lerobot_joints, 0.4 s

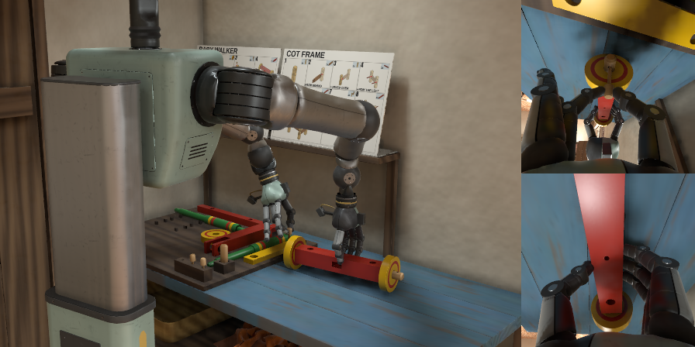R joints 78 23 -106 58 -67 0 129, 622 -222 75, -1 -2 -100, 100 -3 -1, 39, tips 0 -30 145, 23 27 146, 0 27 146, -23 27 146. L joints 83 9 -116 59 -43 22 -33, 628 -29 121, -1 -42 -91, 100 -3 0, 8, tips 0 15 144, 23 -84 143, 0 -11 146, -23 -77 145. Torso joints 826. Base. Camera -1015 -947 731, 83 51 -23, 53 -85 0
{"right_j1.pos": 77.5, "right_j2.pos": 22.7, "right_j3.pos": -106.0, "right_j4.pos": 57.6, "right_j5.pos": -67.0, "right_j6.pos": 0.3, "right_j7.pos": 128.6, "right_grip.pos": 31, "right_thumb_x.pos": 0.0, "right_thumb_y.pos": -29.8, "right_thumb_z.pos": 144.8, "right_index_x.pos": 23.0, "right_index_y.pos": 27.4, "right_index_z.pos": 146.2, "right_middle_x.pos": 0.0, "right_middle_y.pos": 27.2, "right_middle_z.pos": 146.3, "right_ring_x.pos": -23.0, "right_ring_y.pos": 27.0, "right_ring_z.pos": 146.3, "left_j1.pos": 83.4, "left_j2.pos": 8.7, "left_j3.pos": -115.7, "left_j4.pos": 59.0, "left_j5.pos": -42.6, "left_j6.pos": 21.9, "left_j7.pos": -32.7, "left_grip.pos": 7, "left_thumb_x.pos": 0.0, "left_thumb_y.pos": 15.0, "left_thumb_z.pos": 143.8, "left_index_x.pos": 23.0, "left_index_y.pos": -83.9, "left_index_z.pos": 143.1, "left_middle_x.pos": 0.0, "left_middle_y.pos": -11.1, "left_middle_z.pos": 145.7, "left_ring_x.pos": -23.0, "left_ring_y.pos": -77.3, "left_ring_z.pos": 145.2, "t1.pos": 826.3, "forward.pos": 0.0, "left.pos": 0.0, "turn_left.pos": 0.0}

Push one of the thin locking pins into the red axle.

{"right_j1.pos": 77.6, "right_j2.pos": 22.7, "right_j3.pos": -106.0, "right_j4.pos": 57.7, "right_j5.pos": -67.1, "right_j6.pos": 0.2, "right_j7.pos": 128.7, "right_grip.pos": 19, "right_thumb_x.pos": 0.0, "right_thumb_y.pos": -4.8, "right_thumb_z.pos": 135.8, "right_index_x.pos": 23.0, "right_index_y.pos": 14.5, "right_index_z.pos": 143.2, "right_middle_x.pos": 0.0, "right_middle_y.pos": 14.1, "right_middle_z.pos": 142.3, "right_ring_x.pos": -23.0, "right_ring_y.pos": 14.2, "right_ring_z.pos": 143.5, "left_j1.pos": 82.2, "left_j2.pos": 7.8, "left_j3.pos": -116.1, "left_j4.pos": 56.7, "left_j5.pos": -42.1, "left_j6.pos": 22.9, "left_j7.pos": -33.4, "left_grip.pos": 0, "left_thumb_x.pos": 0.0, "left_thumb_y.pos": -5.2, "left_thumb_z.pos": 134.1, "left_index_x.pos": 23.0, "left_index_y.pos": -88.8, "left_index_z.pos": 139.5, "left_middle_x.pos": 0.0, "left_middle_y.pos": 20.9, "left_middle_z.pos": 126.7, "left_ring_x.pos": -23.0, "left_ring_y.pos": -77.2, "left_ring_z.pos": 145.3, "t1.pos": 826.4, "forward.pos": -0.1, "left.pos": -0.2, "turn_left.pos": 0.0}
